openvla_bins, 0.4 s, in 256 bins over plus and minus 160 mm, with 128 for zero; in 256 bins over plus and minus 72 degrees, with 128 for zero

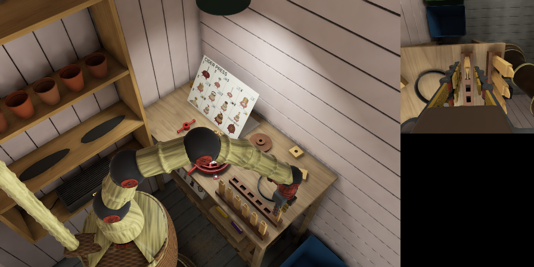R 335 325 1394, 4 61 79, -76 53 -37, 28. Base. Camera 1442, -5 -61 -79

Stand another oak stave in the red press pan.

127 130 130 128 128 128 0 128 128 128
